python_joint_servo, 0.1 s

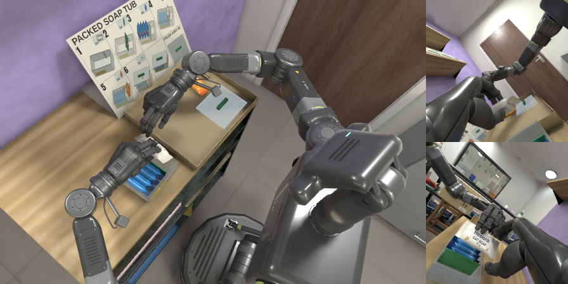R joints 71 57 -62 103 130 -46 -53, 477 -112 1008, 12 54 -83, 18 81 56, 56, tips 15 11 125, 24 82 126, 7 81 125, -10 42 56, -22 42 51. L joints 60 27 -53 85 139 -61 -76, 444 -46 995, -18 -78 -60, 16 57 -80, 17, tips 15 -31 124, 24 -63 125, 6 -63 125, -10 -41 57, -21 -41 52. Torso joints 251. Base. Camera 232 237 1733, 9 -47 -88, -90 -42 13
right.servo_j([1.248, 1.001, -1.089, 1.798, 2.267, -0.803, -0.929])
right.gripper.move(0.056)
right.move_thumb(0.015, 0.011, 0.125)
right.move_index(0.024, 0.082, 0.126)
right.move_middle(0.007, 0.081, 0.125)
right.move_ring(-0.010, 0.042, 0.056)
right.move_little(-0.022, 0.042, 0.051)
left.servo_j([1.039, 0.466, -0.928, 1.485, 2.429, -1.067, -1.319])
left.gripper.move(0.017)
left.move_thumb(0.015, -0.031, 0.124)
left.move_index(0.024, -0.063, 0.125)
left.move_middle(0.006, -0.063, 0.125)
left.move_ring(-0.010, -0.041, 0.057)
left.move_little(-0.021, -0.041, 0.052)
torso.move(0.251)
base.move(0.000, 0.000, 0.000)

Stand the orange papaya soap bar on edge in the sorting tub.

right.servo_j([1.282, 1.070, -1.104, 1.724, 2.306, -0.931, -0.983])
right.move_thumb(0.015, 0.012, 0.125)
right.move_index(0.024, 0.082, 0.125)
right.move_ring(-0.010, 0.040, 0.062)
right.move_little(-0.022, 0.040, 0.055)
left.servo_j([1.131, 0.493, -1.007, 1.516, 2.344, -1.045, -1.197])
left.gripper.move(0.003)
left.move_thumb(0.016, -0.047, 0.119)
left.move_index(0.023, -0.054, 0.123)
left.move_middle(0.006, -0.057, 0.122)
left.move_ring(-0.010, -0.043, 0.056)
left.move_little(-0.021, -0.042, 0.051)
